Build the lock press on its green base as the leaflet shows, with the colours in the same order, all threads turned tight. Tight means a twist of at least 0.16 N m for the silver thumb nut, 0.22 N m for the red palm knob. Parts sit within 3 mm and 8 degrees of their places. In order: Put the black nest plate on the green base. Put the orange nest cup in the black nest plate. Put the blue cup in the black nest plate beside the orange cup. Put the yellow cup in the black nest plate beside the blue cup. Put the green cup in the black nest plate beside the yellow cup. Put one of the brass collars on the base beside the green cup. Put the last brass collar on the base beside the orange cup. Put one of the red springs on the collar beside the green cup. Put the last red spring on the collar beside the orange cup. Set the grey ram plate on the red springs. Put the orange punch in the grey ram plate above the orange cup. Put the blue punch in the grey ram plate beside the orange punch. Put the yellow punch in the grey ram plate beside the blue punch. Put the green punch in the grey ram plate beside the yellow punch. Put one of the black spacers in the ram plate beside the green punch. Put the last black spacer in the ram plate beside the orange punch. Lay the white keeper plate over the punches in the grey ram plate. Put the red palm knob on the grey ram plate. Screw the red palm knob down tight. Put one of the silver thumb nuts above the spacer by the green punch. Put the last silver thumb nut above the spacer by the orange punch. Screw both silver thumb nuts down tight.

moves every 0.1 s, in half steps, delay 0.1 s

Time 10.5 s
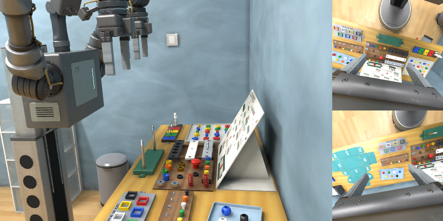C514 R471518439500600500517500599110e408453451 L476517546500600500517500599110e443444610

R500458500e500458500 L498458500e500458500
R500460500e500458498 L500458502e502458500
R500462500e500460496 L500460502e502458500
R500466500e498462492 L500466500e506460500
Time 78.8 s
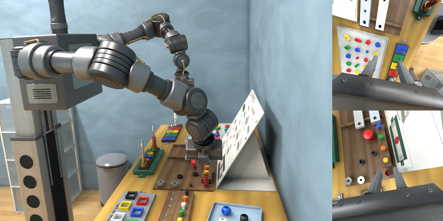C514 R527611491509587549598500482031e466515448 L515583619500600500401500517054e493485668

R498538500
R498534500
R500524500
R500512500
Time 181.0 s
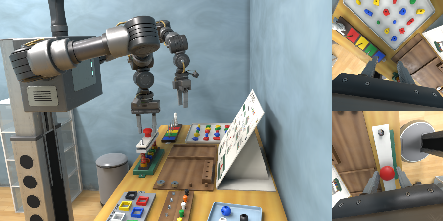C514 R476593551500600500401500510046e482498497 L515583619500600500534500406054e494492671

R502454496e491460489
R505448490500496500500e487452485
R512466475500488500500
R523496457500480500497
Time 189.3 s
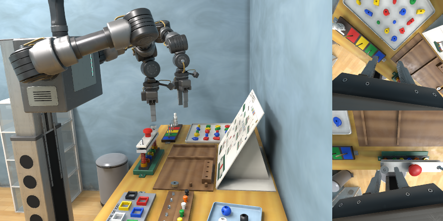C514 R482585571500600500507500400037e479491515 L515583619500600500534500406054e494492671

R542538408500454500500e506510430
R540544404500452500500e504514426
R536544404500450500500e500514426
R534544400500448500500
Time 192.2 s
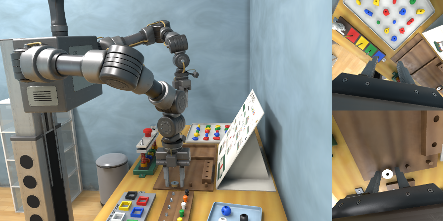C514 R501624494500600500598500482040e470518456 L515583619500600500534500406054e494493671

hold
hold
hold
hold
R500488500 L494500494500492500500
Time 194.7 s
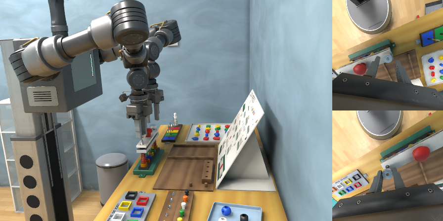C514 R472590528500600500544500590027e475489476 L480588575500600500571500571042e503495625

hold
R498504502 L500514500
R498508502 L500526500
R500510502 L500534502e506522498
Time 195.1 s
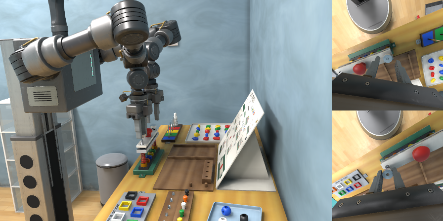C514 R472590528500600500545500590027e475489476 L480589575500600500570500571042e503496625

R500512502 L502530502
R500516500 L502520500
R500518500
R500516500e504508504
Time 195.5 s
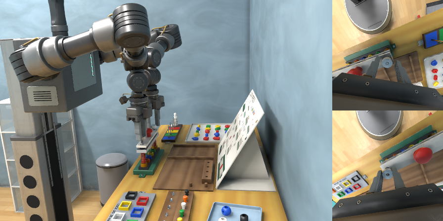C514 R472593528500600500545500590027e476492477 L480595576500600500571500571042e504500625

R500514500
hold
hold
L500500500
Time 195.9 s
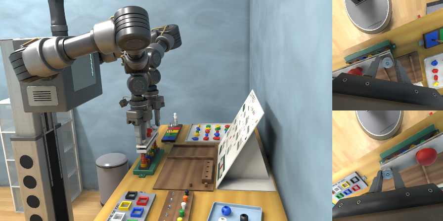C514 R472595528500600500544500590027e477493477 L480595575500600500571500571042e504500625

hold
L500500500500500500460
L500500500500500500460
L500500500500500500460
L502500500500500502469
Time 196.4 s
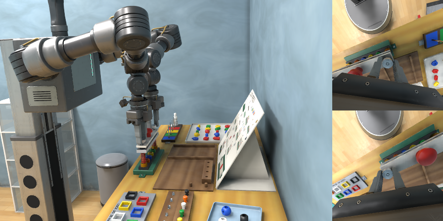C514 R472595528500600500545500590027e477493477 L480595575500600500571500571028e504500624

hold
hold
R502504500500508500500 L500500500500508500500
R502504500500548500500 L500500500500550500500
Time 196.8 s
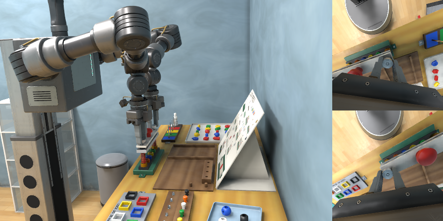C514 R472595528500600500545500589027e477493477 L480595575500600500571500571027e504500625

R502504500500594500500 L500500500500596500500
R502504500500620500500e500508498 L500500500500620500500e500490498
R502504500500626500500 L500500500500624500500
R500504500500626500500 L500500500500624500500
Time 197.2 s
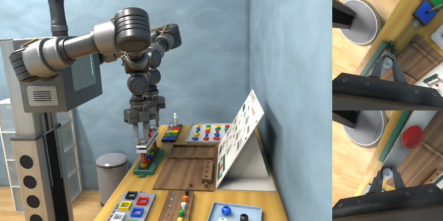C514 R472595528500600500590500543027e477494477 L480595575500600500599500510027e504500624

R500504500500624500500e502506498 L500500500500622500500e498490500
R500504500500626500500 L500500500500626500500
R500504500500626500500 L500500500500624500500
R498504500500626500500e502508498 L498500500500624500500
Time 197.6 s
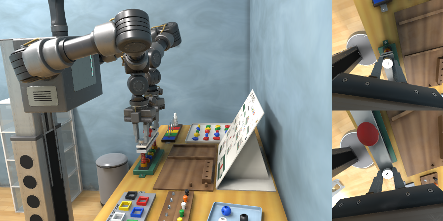C514 R472595528500600500590500456027e477495476 L480595575500600500570500429027e503498624

R498504500500626500500 L498500500500624500500
R498504500500624500500 L498500500500622500500e496486496
R498504500500624500500 L498500500500622500500
R498504500500626500500e502506500 L498500500500624500500
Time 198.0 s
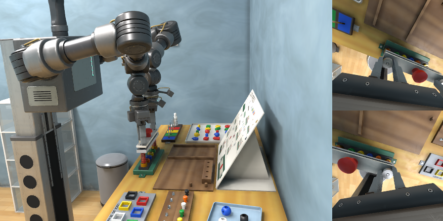C514 R472595528500600500522500402027e477496476 L480595575500600500489500401027e503496623

R498504502500624500500 L498500502500624500500
R498504502500624500500 L498500502500624500500
R498504502502626500500e500508498 L498500502500624500500
R498504502502624500500 L500500502500622500500
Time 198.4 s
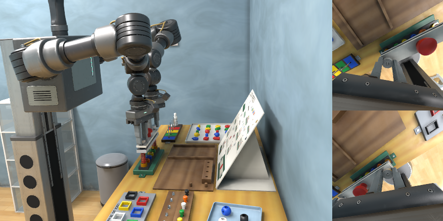C514 R472595528500600500437500422027e477497475 L480595575500600500415500447027e503495623

R498504502500624500500 L500500502500624500500e496488498
R498504504502624500500 L500500502500624500500
R500504504502626500500 L500500502500624498500
R500504504502626500500e500506498 L500500502500624498500
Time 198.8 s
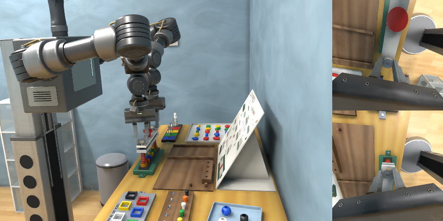C514 R472595528500600500400500500027e477498475 L480595575500600500406500533027e502493622

R500504504502626500500 L500500502500624500500
R500504504502626500500 L500500502500626500500e496490494
R500504504502616500500 L502500502500614500500
R502504502502574500500 L502500502500572500500
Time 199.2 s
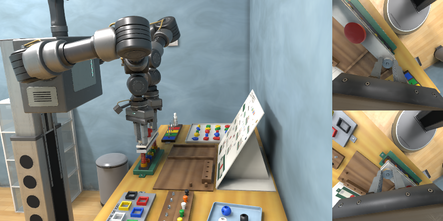C514 R472595528500600500437500578027e477499474 L480595575500600500467500594027e502492622

R502504502502530500500 L502500502500530500500
hold
R502504502500502500500
hold
hold
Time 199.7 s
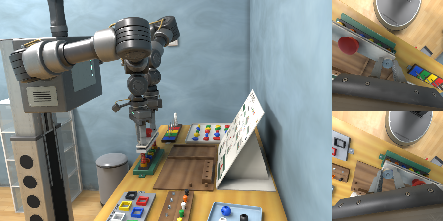C514 R472595528500600500456500590027e477500474 L480595575500600500489500599027e502492621

R502504502500500500510 L502500500500498500510
R502504502500500500509
hold
hold
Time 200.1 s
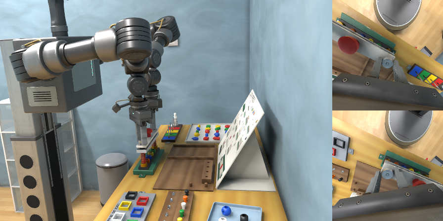C514 R472596528500600500456500590036e477500474 L480595575500600500488500599037e502492621

R498500500502492500500 L498500500500492500500
R498500500500450500500 L498500500500450500500
R500500500500406500500e500492504 L500500500500404500500
R500500500500382500500 L500500502500380500500
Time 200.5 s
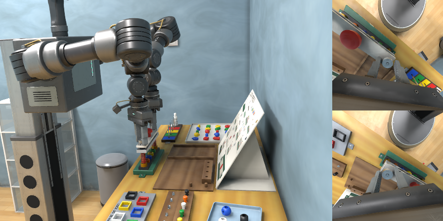C514 R472596528500600500436500577036e477501474 L480595575500600500465500594037e502492622

R500500502500378500500 L500500502500378500500e500502500
R500500500500376500500 L500500500500378500500
R500498500500376500500e500492504 L500498498500378498500
R500498498500376500500 L500500498500376500500
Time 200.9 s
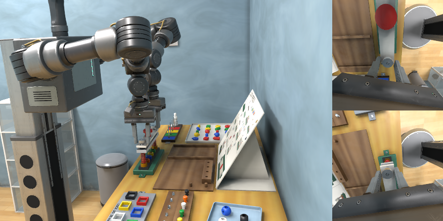C514 R472596528500600500400500500036e477499475 L480595575500600500405500532037e502493622

R500500500500376498500 L500500500500376500500
R500500500500376500500e500492504 L500500502500376500500e502506502
R500500500500376500500 L500500500500376500500
R500498500500376500500 L500500500500374500500
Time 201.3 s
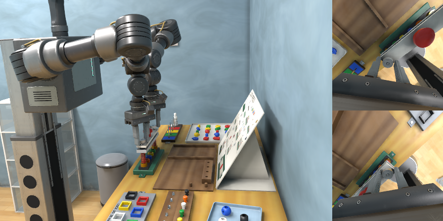C514 R472596528500600500438500422036e477498475 L480595575500600500415500447037e503495623

R498500500500376500500 L498500500500374500500e502506502
R500500500500378500500 L500500500500378500500
R500500500500376500500e500492504 L500500500500378500500
R500500500500376500500 L500500500500376500500
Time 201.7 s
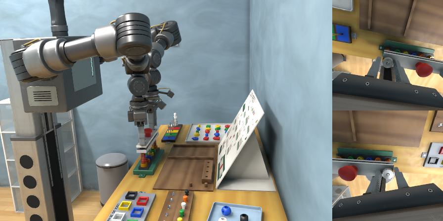C514 R472596528500600500522500402036e477497476 L480595575500600500489500401037e503496623

R500500500502374500500 L498500500500374500500e500504498
R500498500502374500500 L498500500500374500500
R500498500500376498500e500492504 L500500500500376500500
R500500500500378498500 L500500500500376500500
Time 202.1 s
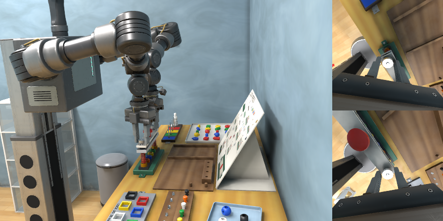C514 R472596528500600500590500457036e477496476 L480595575500600500571500430037e503498624

R500500502500376500500e500492504 L500500502500376500500
R500500500500376500500 L500500500500376500500
R500500500500376500500 L500500500500378500500e500502500
R498500500500376500500 L500500500500376500500
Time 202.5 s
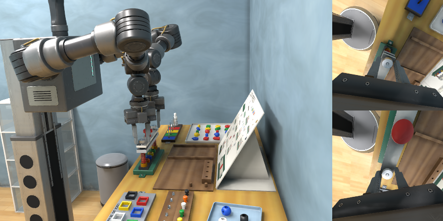C514 R472596528500600500590500543036e477495477 L480595575500600500599500512037e504500624

R498500500500384500464e500492504 L498500500500384500463
R500498500500426500500 L498500500500426502500
R500500500500470500500 L500500500500470500500
hold
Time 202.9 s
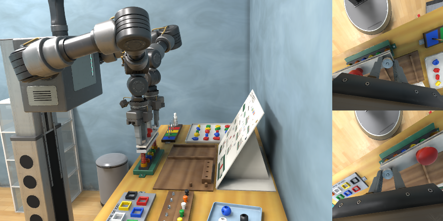C514 R472596528500600500545500589027e477493477 L480595575500600500571500570028e504501625

R500500500500508500500 L500500500500508500500
R500500500500550500500 L500500500500550500500
R500500500500596500500 L500500500500596500500
R500500500500618500500e500504500 L500500500500618500500e498488498
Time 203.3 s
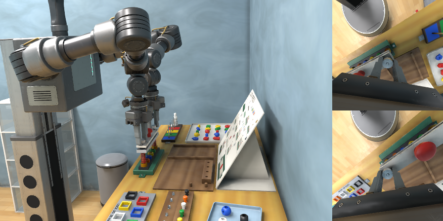C514 R472596528500600500564500577027e477494477 L480595575500600500585500552027e504501625

R500500500500622500500 L500500500500622500500
R500500500500626500500 L500500500500626500500
R500500500500624500500e500502498 L500500500500624500500
R500500500500622500500 L500500500500624500500e498488498
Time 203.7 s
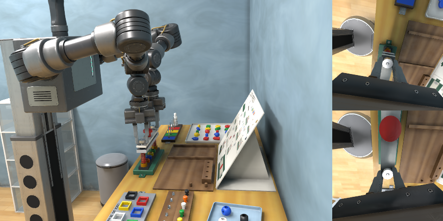C514 R472596528500600500600500499027e477495477 L480595575500600500594500467027e504499624

R500500500500624500500 L500500500500626500500
R500500500500626500500 L500500500500626500500
R500500500502624500500 L498500500500622500500
R498500500502624500500e500504496 L498500500500624500500e496490496
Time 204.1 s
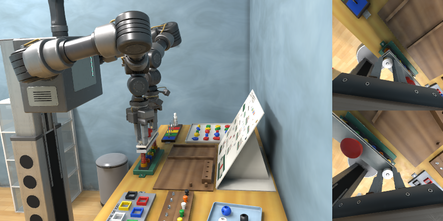C514 R472596528500600500562499422027e477496476 L480595575500600500533500406027e503498624

R498500500500626500500 L498500500500626500500
R498500502500624502500 L498500500500624500500
R498500502502626502500 L498500502500624500500
R498500502502622500500e500502498 L498500502500622500500e496490496
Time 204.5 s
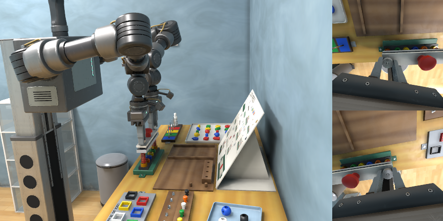C514 R472596528500600500477500403027e477497476 L480595575500600500446500416027e503496623

R498500502500622500500 L500500502500624500500
R498500502500626500500 L500500502500626500500
R500500502500624500500 L500500502500624498500
R500500502500624500500e500504498 L500500502500624498500e498490496
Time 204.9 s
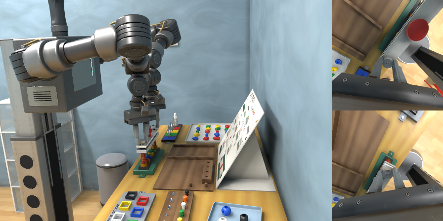C514 R472596528500600500410500457027e477498475 L480595575500600500401500488027e503495623

R500500502500626500500 L500500502500624500500
R500500502500624500500 L500500502500624500500
R500500502500622500500e500504498 L500500502500624500500e496490494
R500500502500624500500 L500500502500624500500
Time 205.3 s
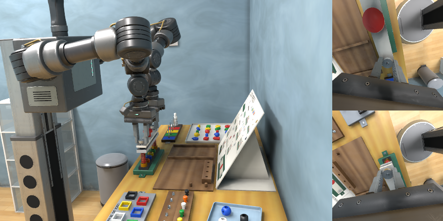C514 R472596528500600500410500543027e477500475 L480595575500600500429500570027e502494622

R500500502500618500500 L500500502500616500500
R500500502500576500500 L500500502500576500500
R500500502500530500500
L502500500500506500500
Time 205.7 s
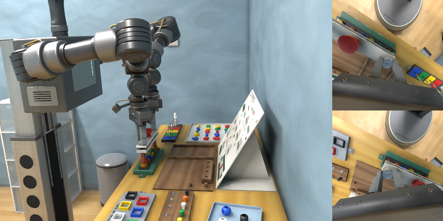C514 R472596528500600500456500590027e477501474 L480595575500600500487500599027e502492621

hold
hold
R500500502500500500510 L502500500500498500510
L502500502500498500509
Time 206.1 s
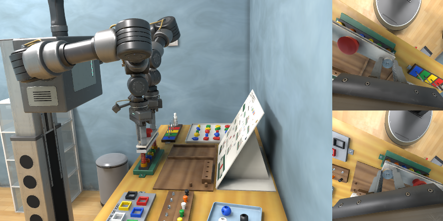C514 R472596528500600500457500590027e477501474 L480595575499600500488500599027e502492621

hold
L500500500
R500500500500490500500 L498500498500492500500
R500500498500450500500e500492502 L498500498500450500500
